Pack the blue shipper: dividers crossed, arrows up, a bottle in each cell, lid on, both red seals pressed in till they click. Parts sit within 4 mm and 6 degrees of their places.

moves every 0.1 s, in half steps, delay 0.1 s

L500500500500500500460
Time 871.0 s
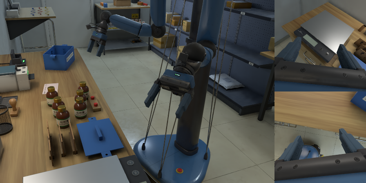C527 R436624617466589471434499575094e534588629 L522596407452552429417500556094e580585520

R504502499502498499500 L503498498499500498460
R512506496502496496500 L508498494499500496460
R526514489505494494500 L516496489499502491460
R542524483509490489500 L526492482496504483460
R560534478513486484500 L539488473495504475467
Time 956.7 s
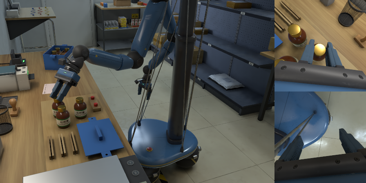C527 R519739696490599496435496575094e569613699 L417631483461568438415500553031e501614567

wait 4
L500484500
L500466500
L500434500
L501408504
L497386517500502500500
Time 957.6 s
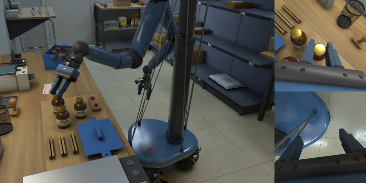C527 R519739696490599497435496575094e569613699 L417623483461568438415500553031e499613565

L491380533500506500500
L485402562500510500500
L478434588500516500500
L474462613500522500500
L469478631500524500500
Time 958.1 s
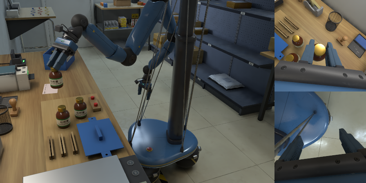C527 R519739696490599497435496575094e569613699 L414598496457569441420500559031e491609564

L468486637498524501500
L468490637500526500500
L468492637501526502500
L468494639501526502500
L468496639500526500500
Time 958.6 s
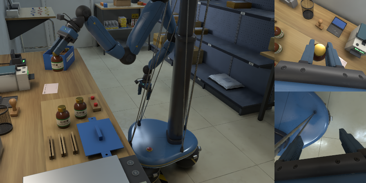C527 R519739696490599497435496575094e569613699 L406593532444568453435500576031e490612577

L468496639500526500500
L471498640500526500500
L471500640500526500500
L469504638500526500500
L469506638500526500500
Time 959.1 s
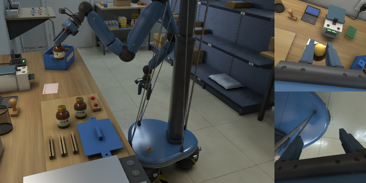C527 R519739696490599497435496575094e569613699 L397593570435568467455500589031e489612590

L469508638500526500500
L471508637501526502500
L473512636503526501500
L472514639500526500500
L471514637500526500500
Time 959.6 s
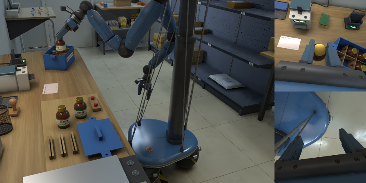C527 R519739696490599497435496575094e569613699 L388596607429568484478500597031e487610602

L473514636501526502500
L475512622501522502500
L480512604500520500500
L486508575500514500500
L491506550500510500500
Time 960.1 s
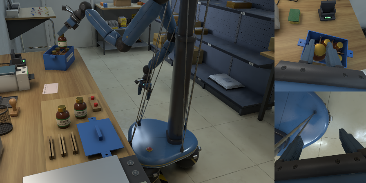C527 R519739696490599496435496575094e569613699 L381600642427568499499500600031e483605614

L494502526
L497500514
L499498506501502502500
hold
hold
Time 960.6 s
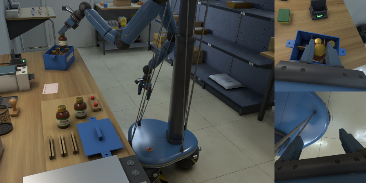C527 R519739696490599496435496575094e569613699 L380601650427568503504500600031e482604616

hold
L502512499
L502526499
L502536499
L502544499
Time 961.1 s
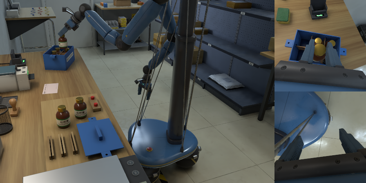C527 R519739696490599496435496575094e569613699 L380604649427568503504500600031e484605616

L502556499
L502568499
L500574500
L503574501
L503558501
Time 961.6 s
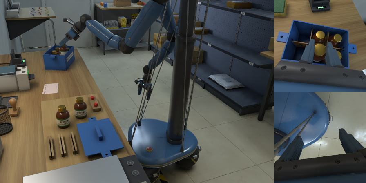C527 R519739696490599496435496575094e569613699 L379621649427568503504500600031e489609613

L503540501
L500522500
L500514500501500497510
L502508499501500497505
L503504501500500500500
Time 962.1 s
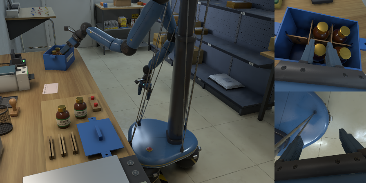C527 R519739696490599496435496575094e569613699 L379632649427568503504500600031e491610611

hold
hold
hold
hold
hold
L500484500
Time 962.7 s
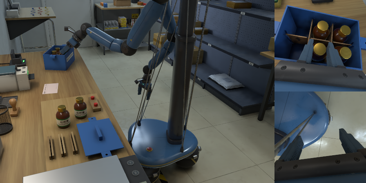C527 R519739696490599496435496575094e569613699 L380632649427568503504500600036e492611611

L500466500
L502444496
L505430489500498500512
L512440468500492500500
L520462442499484503500
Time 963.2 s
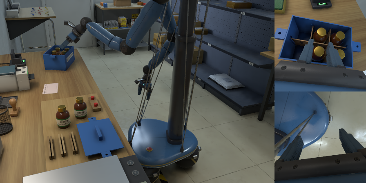C527 R519739696490599496435496575094e569613699 L380621648427568503504500600036e490609612

L532478409499478503500
L540484387499474503500
L545488376499472503500
L547490375499470503500
L549492374499468503500
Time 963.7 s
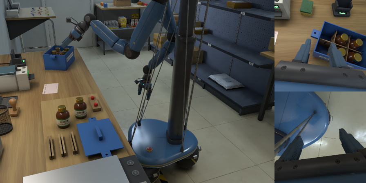C527 R519739696490599496435496575094e569613699 L390614623426566488484500599048e497615604

L547494372498468501500
L549496371498468501500
L550496373498468501500
L552498371498468501500
L551500370497468499500
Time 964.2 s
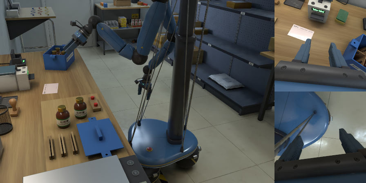C527 R519739696490599496435496575094e569613699 L403612589432565467456499590048e508619595

L550502373499470498500
L550504373500470500500
L552508371500468500500
L553510373499468498500
L551512374499468498500
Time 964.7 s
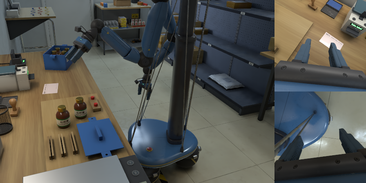C527 R519739696490599496435496575094e569613699 L418613554444565449432499573048e516621589

L551514374499468498500
L551514374502470499500
L552516376502470499500
L552518376501468497500
L552518379501470497500
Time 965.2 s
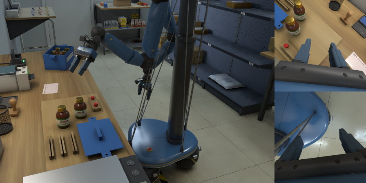C527 R519739696490599496435496575094e569613699 L432617520461566436414499551048e517621584

L546516390502474499500
L538514410502478499500
L525510438502484499500
L515506463502490499500
L506502484
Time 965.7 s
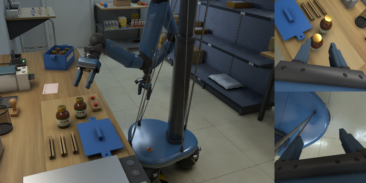C527 R519739696490599497435496575094e569613699 L444621494477568431405500531048e513619577

hold
L500500500
hold
L501502497
L496510488
L494522477
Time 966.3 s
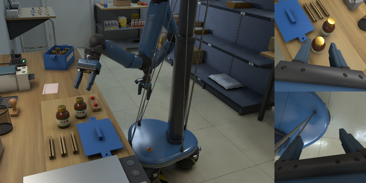C527 R519739696490599496435496575094e569613699 L445622491479568430404500529048e512619576

L491532470
L489534466
L491528472
L496518483
L500508493
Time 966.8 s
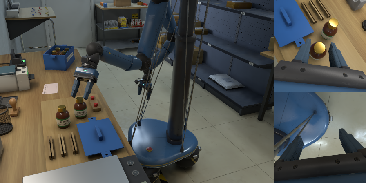C527 R519739696490599497435496575094e569613699 L442629484479569430404500529048e511618573

hold
L500500500
L498500501500500500470
hold
hold
hold
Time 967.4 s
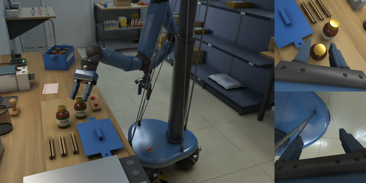C527 R519739696490599496435496575094e569613699 L442631483479568430404500529048e511618573

hold
hold
hold
hold
L500484500
L500466500
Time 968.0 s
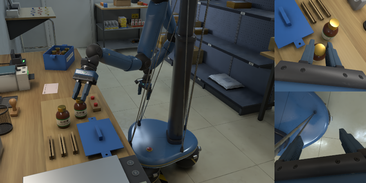C527 R519739696490599496435496575094e569613699 L442630483479569430404500529031e511618573

L500436500
L499410503
L495390513498502501500
L487382526498506501500
L477400550500512500500
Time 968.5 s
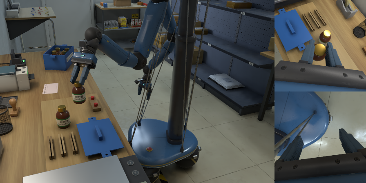C527 R519739696490599497435496575094e569613699 L441609485478568430405500530031e505616568

L465428576500516500500
L453456601500522500500
L446476618500526500500
L443484625500528500500
L441488626500530500500
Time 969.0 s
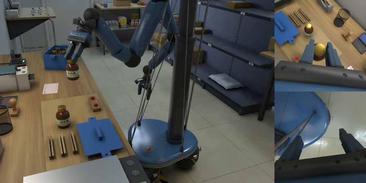C527 R519739696490599497435496575094e569613699 L429594510465569436412500548031e497613571

L441490626500530500500
L443490628500530500500
L443490628500530500500
L443492628501528502500
L443496628501528502500
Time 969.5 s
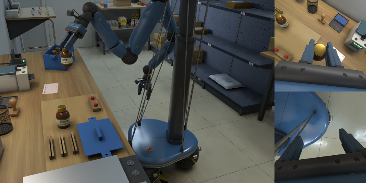C527 R519739696490599497435496575094e569613699 L413591544449569448428500570031e493614582

L443498628500530500500
L443500628500530500500
L444502629500530500500
L444506629500530500500
L444508629501530502500
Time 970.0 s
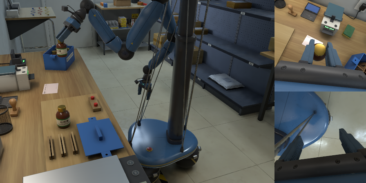C527 R519739696490599497435496575094e569613699 L398592578437569463450500587031e488611594

L445510628501528502500
L445510628500528500500
L445510628500530500500
L447512627501530502500
L454512612501526502500
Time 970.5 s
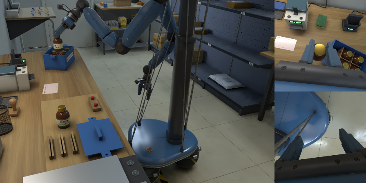C527 R519739696490599497435496575094e569613699 L382595613430569481475500597031e482607605

L461510595500522500500
L472508568500516500500
L483504546501510502500
L491502526501506502500
L495500513500504500500
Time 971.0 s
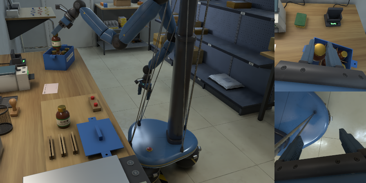C527 R519739696490599496435496575094e569613699 L374597633427568493490500599031e478602612

hold
hold
hold
L487502499
L473508499
L457514498
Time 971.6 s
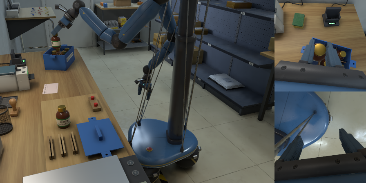C527 R519739696490599496435496575094e569613699 L372598634428569493491500600031e477601613

L451522495
L462530495
L481536496
L494540499
L503544501
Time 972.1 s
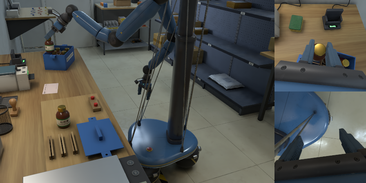C527 R519739696490599496435496575094e569613699 L362606633428569493491500600031e473598612

L503556501
L503568501
L502572499
L502568499
L500550500
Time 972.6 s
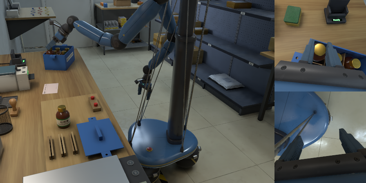C527 R519739696490599496435496575094e569613699 L362622633428569493491500600031e478602610

L503534501
L503520501
L501512502500500500510
L500504500500500500505
hold
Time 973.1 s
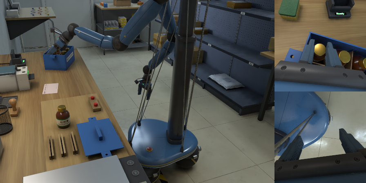C527 R519739696490599496435496575094e569613699 L362632633427569493491500600031e479603610

hold
hold
hold
hold
hold
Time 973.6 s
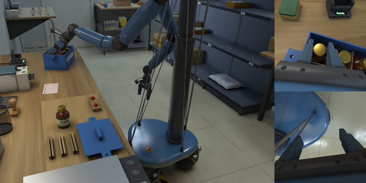C527 R519739696490599496435496575094e569613699 L362632633428569493491500600036e479603610

L501484502
L500466500
L502444496
L504430488500498500512
L515440465499494503500
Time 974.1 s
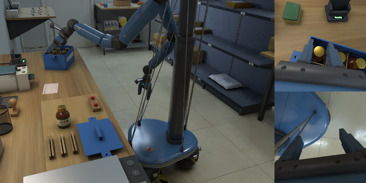C527 R519739696490599496435496575094e569613699 L363623632427569493491500600036e478603610

L526462436499488503500
L537480406499482503500
L544486384499478503500
L550490373499476503500
L552490371498476504500
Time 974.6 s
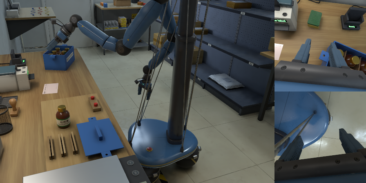C527 R519739696490599496435496575094e569613699 L372614610427567483476500597048e484608603

L552492371498476504500
L553494373498474501500
L553494373500474500500
L552496371500476500500
L553498370498476501500
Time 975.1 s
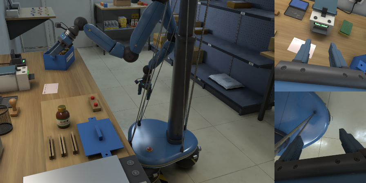C527 R519739696490599496435496575094e569613699 L386612575432565466455499589048e494615593

L553500373498474501500
L553502373499474498500
L553504373499476498500
L554508375500476500500
L556510374500474500500
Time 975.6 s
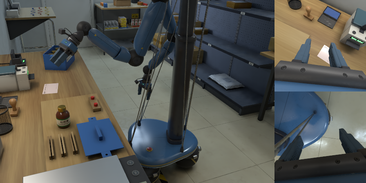C527 R519739696490599496435496575094e569613699 L401613540441565451436500577048e501617585

L554510375499476498500
L554512375499476498500
L554514375502474499500
L554514375502474499500
L554516377502476499500
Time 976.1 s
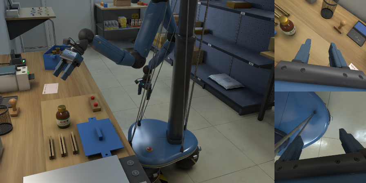C527 R519739696490599496435496575094e569613699 L417617505455566440420499560048e504617576

L553518380502476499500
L548514391501478497500
L541514408502482496500
L527510437502488499500
L515504463500492500500
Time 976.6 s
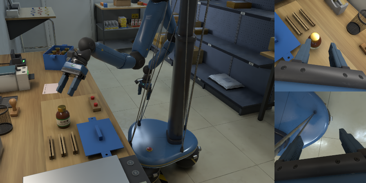C527 R519739696490599496435496575094e569613699 L430621476468568434410500543048e502614565

L509502484
hold
hold
L498498501
hold
hold
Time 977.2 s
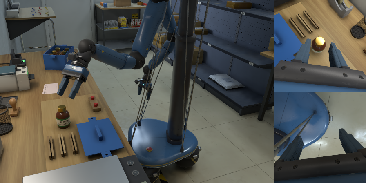C527 R519739696490599496435496575094e569613699 L431621473470568433409500541048e502613563

L495510489
L490524478
L487532470
L484534467
L487528475
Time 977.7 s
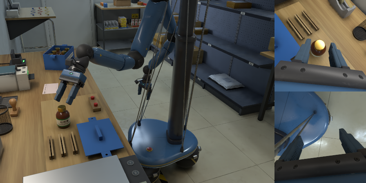C527 R519739696490599496435496575094e569613699 L429627468470568433409500541048e501612561

L491518484
L498508494
hold
hold
L500500500502500499470
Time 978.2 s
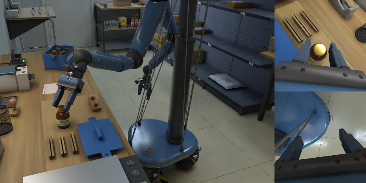C527 R519739696490599496435496575094e569613699 L428630465470568433409500541048e500611559

hold
L499500498500500500500
L500500500
hold
hold
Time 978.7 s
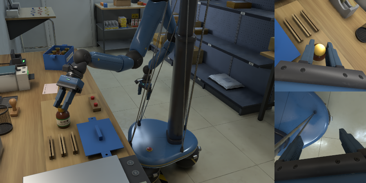C527 R519739696490599497435496575094e569613699 L427631465470568433409500541031e499610559

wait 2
L500484500
L500464500
L500430500
L501402504
L495384518500502500500
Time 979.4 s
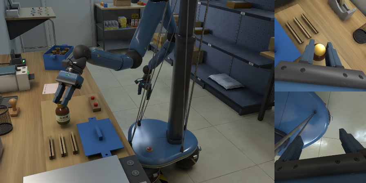C527 R519739696490599497435496575094e569613699 L427623464470569434409500541031e498609557

L488380535500506500500
L480404565498512501500
L472436593498518501500
L465464617500522500500
L460480632500524500500
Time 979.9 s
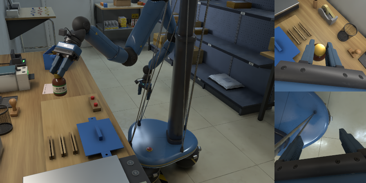C527 R519739696490599497435496575094e569613699 L423597478464568436413500549031e492606557

L459488638500524500500
L459492638500524500500
L459492638500526500500
L461494639500526500500
L461494639500526500500
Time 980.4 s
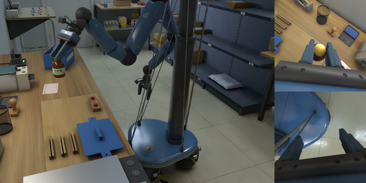C527 R519739696490599497435496575094e569613699 L412593515451568446426500567031e491611571

L461496639500526500500
L461498639500526500500
L461502639501526502500
L461504639501526502500
L461506639500526500500
